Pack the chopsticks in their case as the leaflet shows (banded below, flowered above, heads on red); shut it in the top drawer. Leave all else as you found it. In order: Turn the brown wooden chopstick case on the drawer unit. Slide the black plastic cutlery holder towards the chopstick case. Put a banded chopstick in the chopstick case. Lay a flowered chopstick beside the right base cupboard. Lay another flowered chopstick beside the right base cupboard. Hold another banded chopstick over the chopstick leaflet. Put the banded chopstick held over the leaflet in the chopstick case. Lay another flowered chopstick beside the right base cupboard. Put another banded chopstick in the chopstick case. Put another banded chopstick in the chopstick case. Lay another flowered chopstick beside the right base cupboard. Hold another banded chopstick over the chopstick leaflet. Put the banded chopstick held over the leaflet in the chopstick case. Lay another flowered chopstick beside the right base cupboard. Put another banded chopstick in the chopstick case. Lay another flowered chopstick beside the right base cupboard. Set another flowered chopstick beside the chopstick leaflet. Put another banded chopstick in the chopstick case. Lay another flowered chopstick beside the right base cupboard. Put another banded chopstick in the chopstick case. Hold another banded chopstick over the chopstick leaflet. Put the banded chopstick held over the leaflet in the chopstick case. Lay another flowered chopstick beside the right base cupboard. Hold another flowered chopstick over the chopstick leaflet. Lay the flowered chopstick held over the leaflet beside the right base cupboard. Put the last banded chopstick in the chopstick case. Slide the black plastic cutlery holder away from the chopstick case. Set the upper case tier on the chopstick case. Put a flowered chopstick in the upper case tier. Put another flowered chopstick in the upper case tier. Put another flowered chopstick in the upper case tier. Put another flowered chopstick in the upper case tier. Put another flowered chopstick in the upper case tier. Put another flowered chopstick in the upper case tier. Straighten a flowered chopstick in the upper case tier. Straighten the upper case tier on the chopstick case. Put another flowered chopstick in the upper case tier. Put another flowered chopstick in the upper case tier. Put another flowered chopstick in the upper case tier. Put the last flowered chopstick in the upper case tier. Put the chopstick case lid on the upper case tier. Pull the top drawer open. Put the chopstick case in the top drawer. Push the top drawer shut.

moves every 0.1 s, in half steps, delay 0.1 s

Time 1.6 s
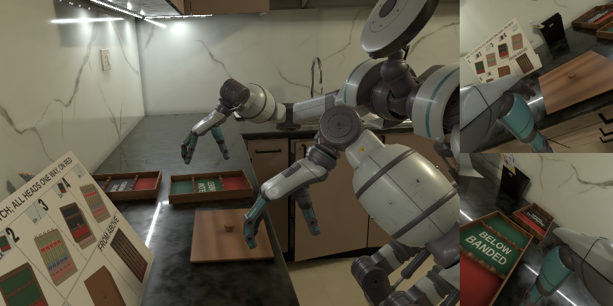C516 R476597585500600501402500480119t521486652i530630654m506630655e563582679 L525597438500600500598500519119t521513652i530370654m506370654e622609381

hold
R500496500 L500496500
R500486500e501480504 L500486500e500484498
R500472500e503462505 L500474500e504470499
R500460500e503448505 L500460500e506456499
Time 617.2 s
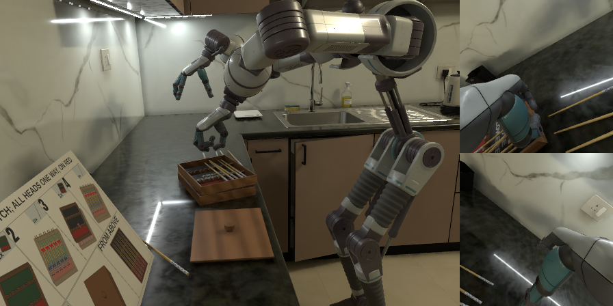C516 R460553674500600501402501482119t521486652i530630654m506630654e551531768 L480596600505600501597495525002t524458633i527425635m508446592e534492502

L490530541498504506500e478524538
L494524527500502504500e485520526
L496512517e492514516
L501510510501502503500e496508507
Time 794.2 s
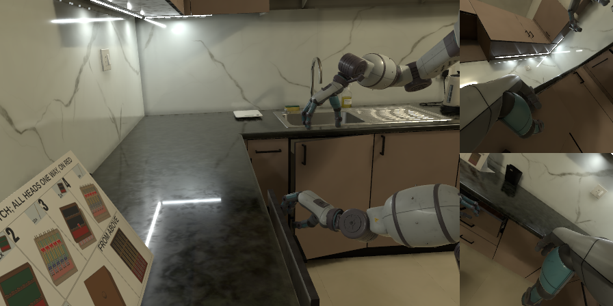C516 R591580630500600500400500495100t521498653i534618654m509618654e710544697 L544633532450567555545574451026t521465653i534419655m509418654e666569430

L466500498
L464500497500498500500
L462502497
L462502497m500499500
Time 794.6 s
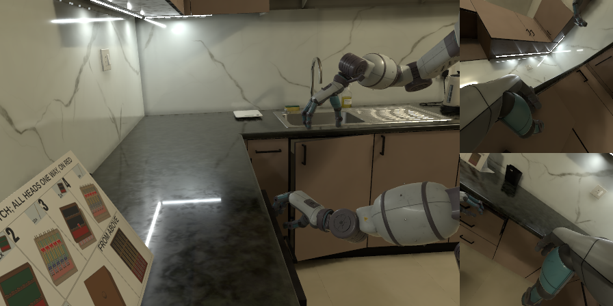C516 R591580630500600500400500495100t521498653i534618654m509618654e710544697 L537633532449566555545575451026t521465653i534419655m509419655e660567434

L464502497e468484518
L474502497e477486512
hold
Lm500499500
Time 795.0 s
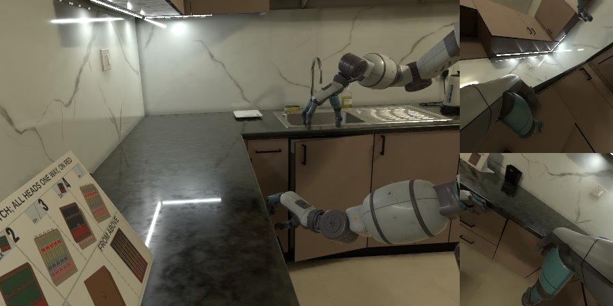C516 R591580630500600500400500495100t521498653i534618654m509618654e710544697 L531633531449566555545575451026t521465653i534419655m509419654e655564437

hold
hold
hold
hold
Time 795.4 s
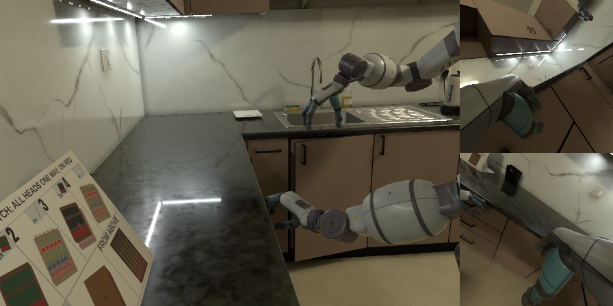C516 R591580630500600500400500495100t521498653i534618654m509618654e710544697 L531633531449567554545575451026t521465653i534419655m509418654e655564437

hold
hold
L532488502t500502500i500498500m500499500
L564476504t500505500i500495500m500496500
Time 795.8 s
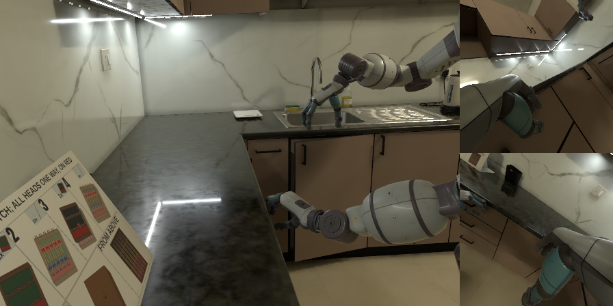C516 R591580630500600500400500495100t521498653i534618654m509618654e710544697 L531633531449567554545574451026t521465653i534419655m509418654e655564437

L585472502t500508500i500492500m500492500
L585468504t500510500i500490500m500490500
L582472505t500508500
L578472506
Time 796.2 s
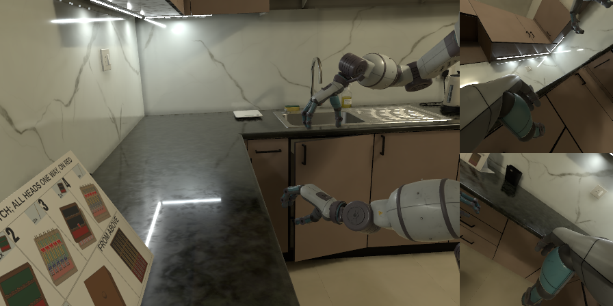C516 R591580630500600500400500495100t521498653i534618654m509618654e711544697 L548627532449567554546574451044t521474653i534410655m509409654e668567426

L568476505
L555480502
L540486501
L528492501
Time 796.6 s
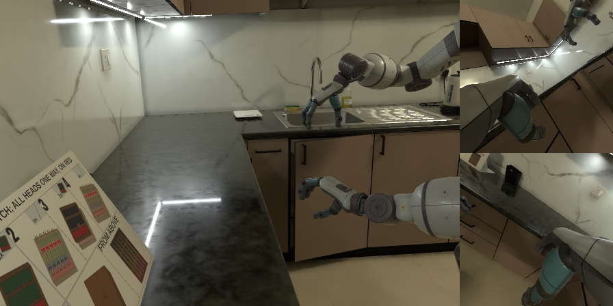C516 R591580630500600500400500495100t521498653i534618654m509618654e711544697 L562622533449567554546574451049t521477653i534407655m509407654e680570419

L518496503
L510498502
L504498501
hold
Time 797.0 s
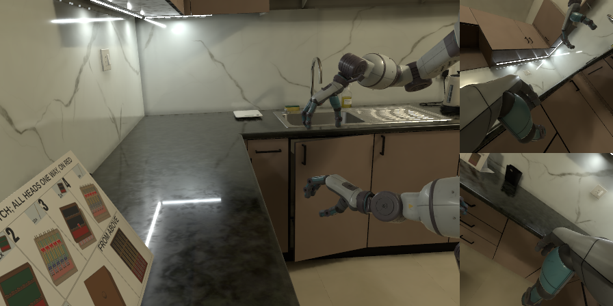C516 R591580630500600500400500495100t521498653i534618654m509618654e711544697 L565621533449567554546574451049t521477653i534407655m509407654e684571418

hold
hold
hold
hold
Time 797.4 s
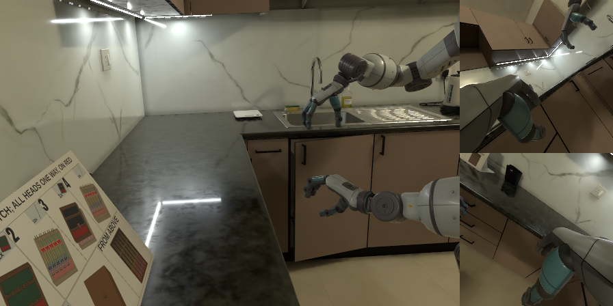C516 R591580630500600500400500495100t521498653i534618654m509618654e710544697 L565621533449567554545574451049t521477653i534407655m509407654e684571418

hold
hold
hold
hold
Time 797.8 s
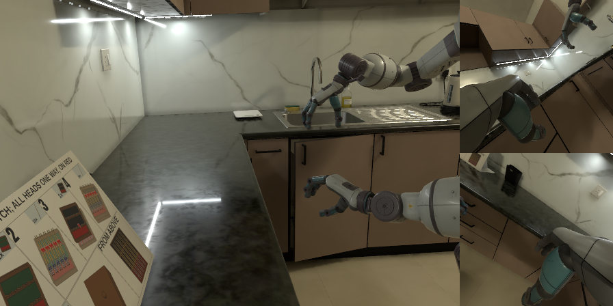C516 R591580630500600500400500495100t521498653i534618654m509618654e710544697 L565621533449567554545574451049t521477653i534407655m509407654e684571418

done
